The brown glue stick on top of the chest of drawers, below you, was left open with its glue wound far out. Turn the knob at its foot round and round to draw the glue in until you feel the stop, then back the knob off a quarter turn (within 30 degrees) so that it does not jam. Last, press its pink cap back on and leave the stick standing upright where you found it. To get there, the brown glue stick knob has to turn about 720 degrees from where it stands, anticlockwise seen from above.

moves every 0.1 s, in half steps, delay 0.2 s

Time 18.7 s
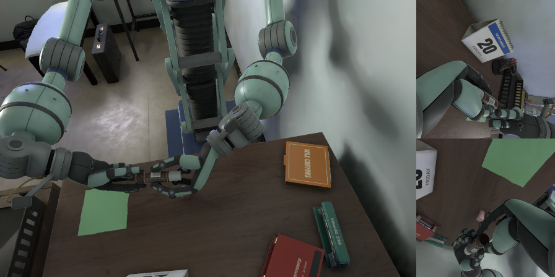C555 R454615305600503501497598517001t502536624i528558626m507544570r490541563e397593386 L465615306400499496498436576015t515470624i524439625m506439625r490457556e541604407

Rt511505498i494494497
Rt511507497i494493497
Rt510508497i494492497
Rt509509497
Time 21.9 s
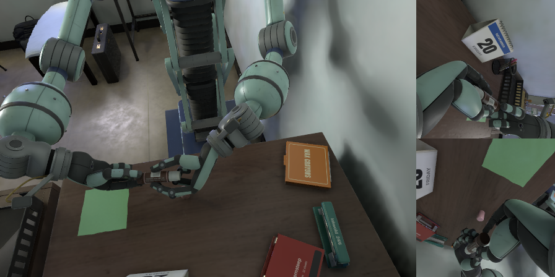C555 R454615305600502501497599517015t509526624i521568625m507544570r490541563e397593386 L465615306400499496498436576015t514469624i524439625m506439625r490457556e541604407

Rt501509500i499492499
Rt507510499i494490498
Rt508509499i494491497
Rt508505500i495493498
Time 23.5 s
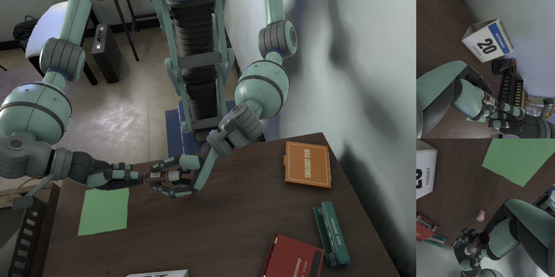C555 R454615305600503501497599517012t516528624i515565625m507544570r490541563e397593386 L465615306400499496497436576015t515469624i524439625m506439625r490457556e541604407

Rt486503500i512498500
Rt484507500i514494500
Rt490508500i510492500
Rt498509499i502492499
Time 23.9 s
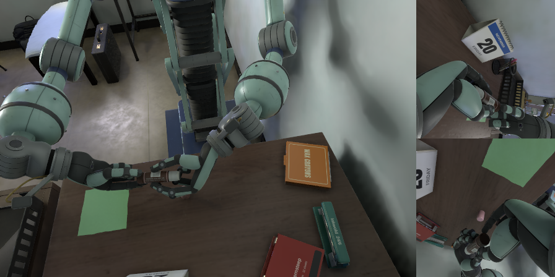C555 R454615305600503501497599517014t505527624i525567625m507544570r490541563e397593386 L465615306400499496498436576016t515470624i523439625m507439625r490457556e541604407

Rt506510499i496490498
Rt508510499i494490498
Rt508505500i495493498
Rt508504500i495494498
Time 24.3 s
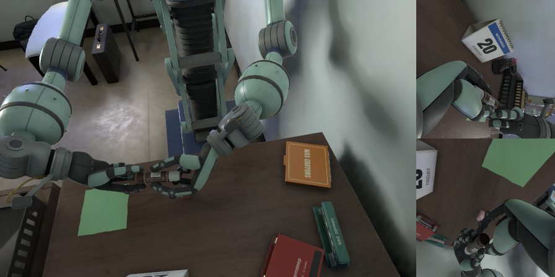C555 R454615305600503501497599517000t501537624i529558625m507544570r490541563e397593386 L465615306400499496498436576016t515470624i523439625m507439625r490457556e541604407

Rt509504499i496495497
Rt510505498i495495497
Rt510506498i494494497
Rt510506497i493493497
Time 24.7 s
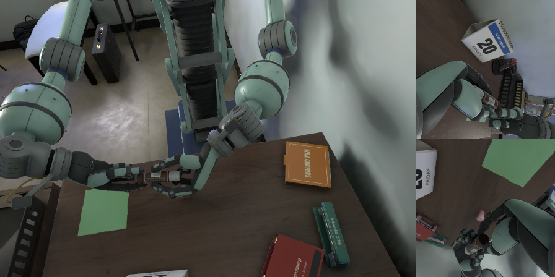C555 R454615305600502501497599517003t504534624i526560625m507544570r490541563e397593386 L465615306400499496498436576016t515470624i523438625m507439625r490457556e541604407

Rt510508497i494492497
Rt509509497i495492497
Rt508510497
Rt503499500i498502500
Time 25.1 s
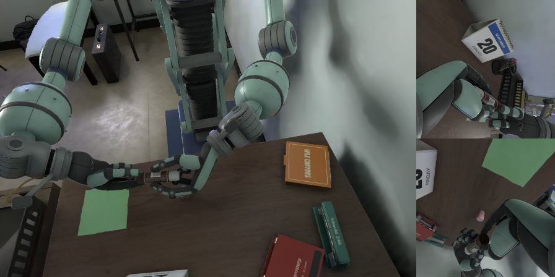C555 R454615305600503501497599517009t512530624i517563625m507544570r490541563e397593386 L465615306400499496498436576016t515470624i523438625m507439625r490457556e541604407

Rt501496500i499505501
Rt500496500i499505500
Rt496497500i504503500
Rt489501500i510499500
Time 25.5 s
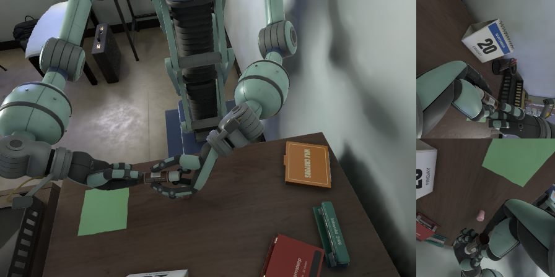C555 R454615305600503501497599517014t516527624i515567625m507544570r490541563e397593386 L465615306400499496497436576016t515470624i523438625m507439625r490457556e541604407

Rt485505500i514495500
Rt487508500i513492500
Rt495508499i506492499
Rt503510499i498491498
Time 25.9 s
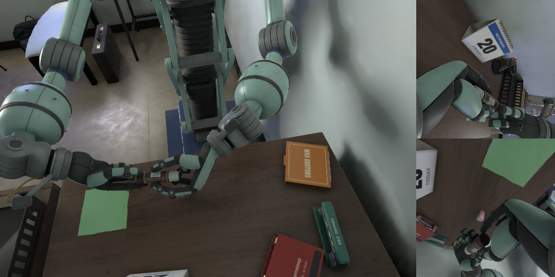C555 R454615305600503501497599517012t503528624i528565625m507544570r490541563e397593386 L465615306400499496498436576016t515470624i523438625m507439625r490457556e541604407

Rt508510499i494490498
Rt508506500i494493498
Rt508505500
Rt508505499i495494498
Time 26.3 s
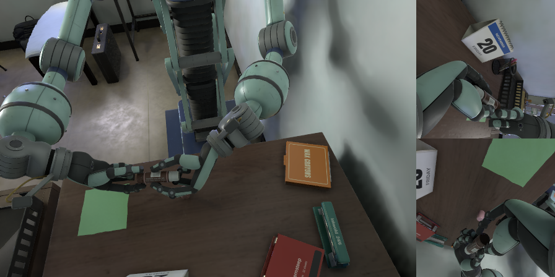C555 R454615305600502501497599517000t502536624i529558625m507544570r490541563e397593386 L465615306400499496498436576016t515470624i523438625m507439625r490457556e541604407

Rt509505498i495494497
Rt510506498i494495497
Rt510507498i494494497
Rt510508497i494493497
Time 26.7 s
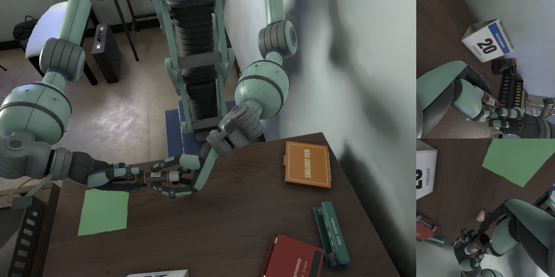C555 R454615305600503501497599517005t506533624i525560625m507544570r490541563e397593386 L465615306400499496498436576016t515470624i523438625m507439625r490457556e541604407

Rt509509497i495492497
Rt508510497
Rt503500499i498501500
Rt502497499i499503500
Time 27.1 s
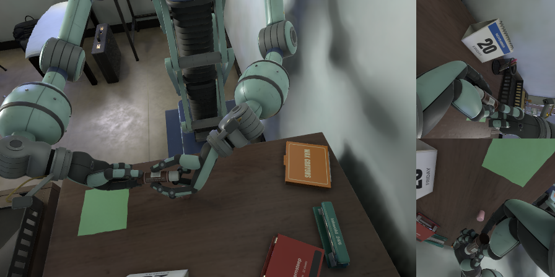C555 R454615305600503501497599517009t514530624i516564625m507544570r490541563e397593386 L465615306400499496498436576016t515470624i523438625m507439625r490457556e541604407

Rt501496499i499505500
Rt498497500i501504500
Rt491499500i507501500 Lt502479493i498512496m499507497
Rt485504500i513496500
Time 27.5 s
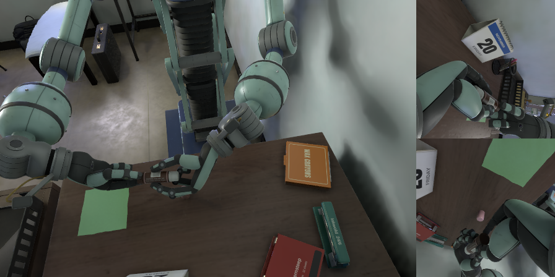C555 R454615305600503501497599517015t516526623i515568625m507544570r490541563e397593386 L465615306400499496498436576016t515470624i523438625m507439625r490457556e541604407

Rt485507500i514493500
Rt491508500i508492500
Rt500509500i501492499
Rt506510499i495490498
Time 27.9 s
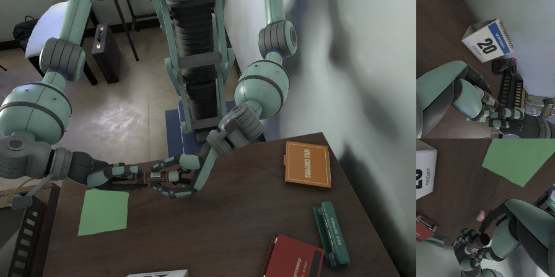C555 R454615305600502501497599517009t500530624i530563625m507544570r490541563e397593386 L465615306400499496498436576016t515469624i524438625m507439625r490457556e541604407

Rt508510499i494490497
Rt508505500i495494498
Rt509504500
Rt510504499i495495498
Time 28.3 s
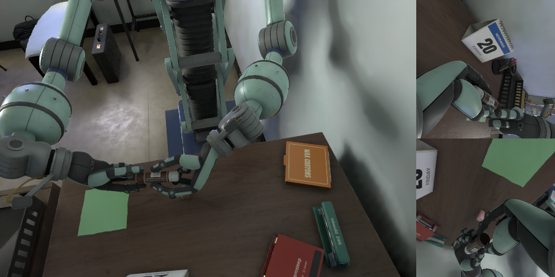C555 R454615305600503501497598517000t501536624i528558625m507544570r490541563e397593386 L465615306400499496498436576016t515469624i524438625m506439625r490457556e541604407

Rt510505498i494494497
Rt511506498i494494497
Rt510507497i494493497
Rt510508497i495492497
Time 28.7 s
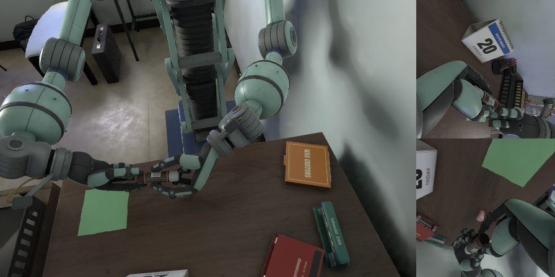C555 R454615305600503501497599517006t507532624i524561625m507544570r490541563e397593386 L465615306400499496498436576016t515469624i524438625m506439625r490457556e541604407

Ri496491497
Rt506510497
Rt502499500i498502500
Rt501496499i499505500
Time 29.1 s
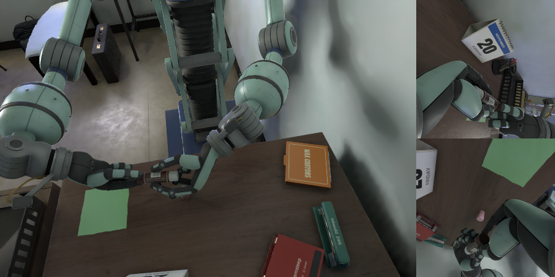C555 R454615305600503501497598517010t515529624i516563625m507544570r490541563e397593386 L465615306400499496497436576016t515469624i524438625m506439625r490457556e541604407

Rt500496500i500505500
Rt494498500i505503500
Rt488502500i511499500
Rt484506500i514494500
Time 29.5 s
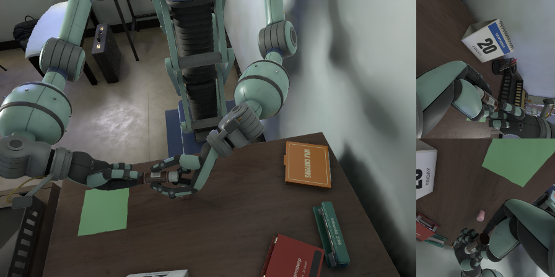C555 R454615305600503501497599517016t516526624i515568625m507544570r490541563e397593386 L465615306400499496498436576016t515469624i524438625m506439625r490457556e541604407

Rt489508500i511492500
Rt496508500i503492500
Rt504509499i497491498
Rt508510499i494490497
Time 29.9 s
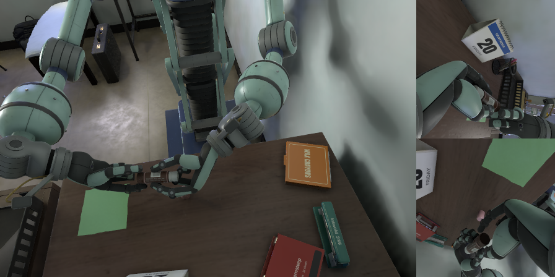C555 R454615305600502501497599517006t499532624i531562625m507544570r490541563e397593386 L465615306400499496498436576016t515469624i524438625m506439625r490457556e541604407

Rt508506500i495493498
Rt508505500
Rt509505499i496494498
Rt510505498i495494497
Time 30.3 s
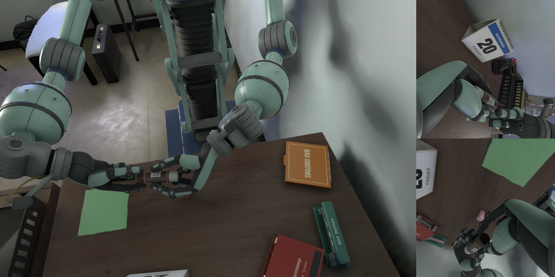C555 R454615305600503501497599517001t502535624i528559625m507544570r490541563e397593386 L465615306400499496498436576016t515469624i524438625m506439625r490457556e541604407

Rt510505498i493494497
Rt511506498i493494497
Rt510508497i494493497
Rt509509497i495492497
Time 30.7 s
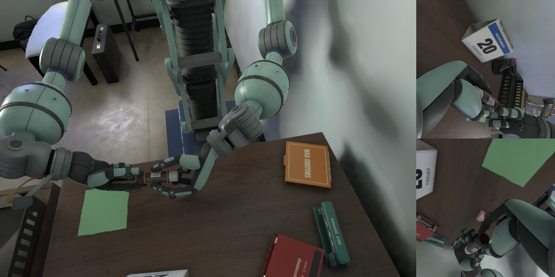C555 R454615305600503501497598517007t507531624i522562625m507544570r490541563e397593386 L465615306400499496498436576016t515469624i524438625m506439625r490457556e541604407

Rt507510497
Rt503500500i498501500
Rt501497499i499504500
Rt501495499i500505500
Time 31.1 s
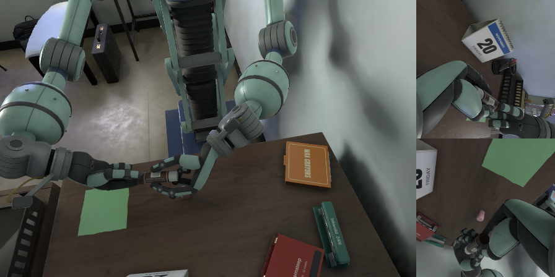C555 R454615305600503501497599517010t516530624i515564625m507544570r490541563e397593386 L465615306400499496497436576016t515469624i524438625m506439625r490457556e541604407

Rt497497500i503503500
Rt490500500i509500500
Rt485505500i513495500
Rt486508500i513493500
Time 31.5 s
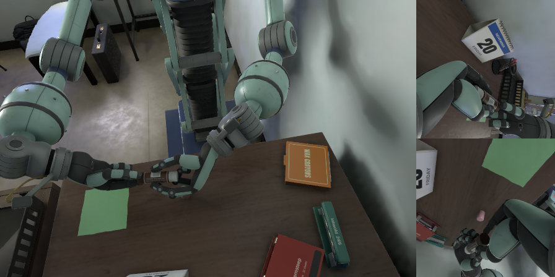C555 R454615305600503501497599517016t514525624i517569625m507544570r490541563e397593386 L465615306400499496498436576016t515469624i524438625m506439625r490457556e541604407

Rt493508500i507492500
Rt501509500i499492499
Rt507510499i494490498
Rt508509499i494491497
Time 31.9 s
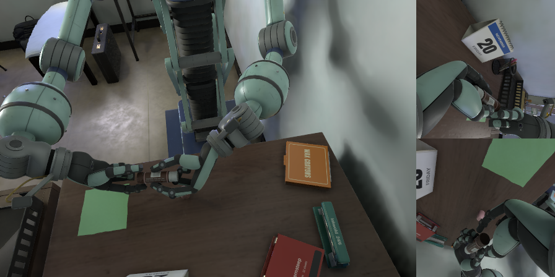C555 R454615305600502501497599517004t499533624i531560625m507544570r490541563e397593386 L465615306400499496498436576016t515469624i524438625m506439625r490457556e541604407

Rt508505500i496494498
Rt509504500i496494498
Rt510504499i495494498
Rt510505498i494494497
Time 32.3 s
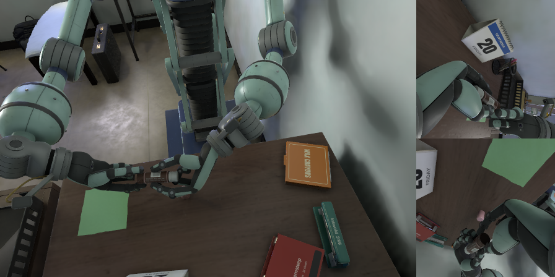C555 R454615305600503501497599517001t502536624i528559625m507544570r490541563e397593386 L465615306400499496498436576016t515469624i524438625m506439625r490457556e541604407

Rt511506498i494494497
Rt511507497i494493497
Rt510509497i494492497
Rt508510497
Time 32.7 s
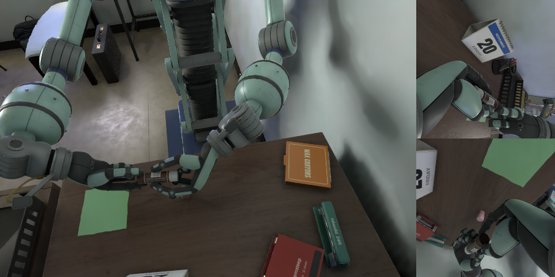C555 R454615305600503501497599517008t509531624i522563625m507544570r490541563e397593386 L465615306400499496498436576016t515469624i524438625m506439625r490457556e541604407

Rt506510497
Rt502498499i499503500
Rt501495499i499505500
Rt499496500i500505500
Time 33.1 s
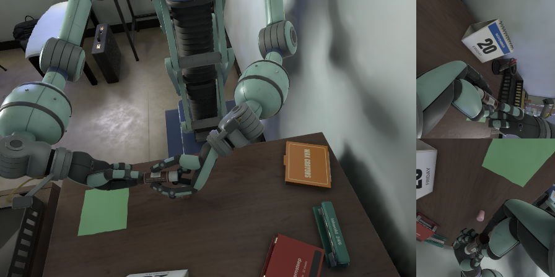C555 R454615305600503501497599517010t516529624i516564625m507544570r490541563e397593386 L465615306400499496497436576016t515469624i524438625m506439625r490457556e541604407

Rt493498500i506502500
Rt486503500i512497500
Rt484507500i514493500
Rt490508500i510492500
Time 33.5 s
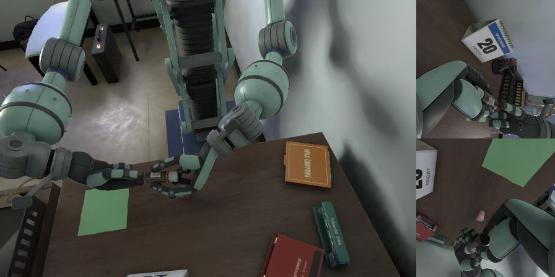C555 R454615305600503501497599517016t512525624i519568625m507544570r490541563e397593386 L465615306400499496498436576016t515469624i524438625m506439625r490457556e541604407

Rt498509500i502492499
Rt506510499i496491498
Rt508510499i494490497
Rt508505500i495493498
